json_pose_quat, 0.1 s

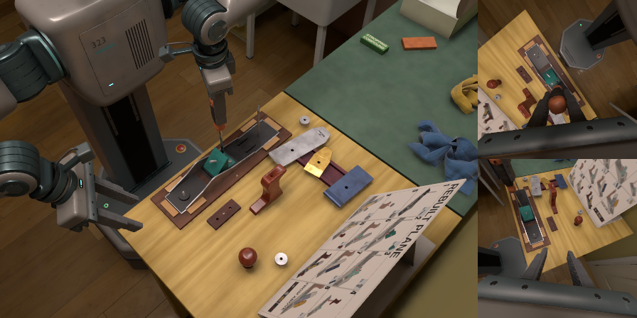R 469 -246 194, 25 44 -86, 87 -49 0, 51. L 408 47 208, 1 2 -100, -90 45 0, 35. Base. Camera 906 -346 959, -41 37 -83, 70 71 -3
{"right": {"position": [0.469, -0.246, 0.194], "rotation": [0.133, -0.835, -0.485, -0.224], "gripper": 0.051}, "left": {"position": [0.408, 0.047, 0.208], "rotation": [0.007, -0.526, 0.850, 0.005], "gripper": 0.035}, "base": [0.000, 0.000, 0.000]}

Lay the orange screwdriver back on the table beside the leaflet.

{"left": {"position": [0.407, 0.047, 0.210], "rotation": [0.007, -0.523, 0.853, 0.005], "gripper": 0.001}}
